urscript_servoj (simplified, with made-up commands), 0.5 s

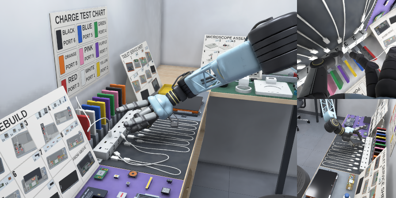R joints -53 89 -58 121 -15 -72 28, 772 64 73, 78 21 -59, 26 74 61, 17, tips 0 -21 176, 30 123 159, 0 19 178, -30 125 157. Torso joints 597. Base. Camera 640 1054 574, 7 -93 -36, -100 -8 1
servoj([-0.9257, 1.5568, -1.0139, 2.1084, -0.2554, -1.2498, 0.4931])
rq_move(227)
set_thumb([0.000, -0.021, 0.176])
set_index([0.030, 0.123, 0.159])
set_middle([0.000, 0.019, 0.178])
set_ring([-0.030, 0.125, 0.157])
set_torso([0.597])
set_base([0.000, 0.000, 0.0000])

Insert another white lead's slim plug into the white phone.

servoj([-0.9108, 1.5895, -0.9981, 2.0682, -0.2285, -1.2377, 0.4909])
rq_move(226)
set_thumb([0.000, -0.022, 0.176])
set_index([0.030, 0.125, 0.157])
set_base([0.000, 0.000, -0.0002])
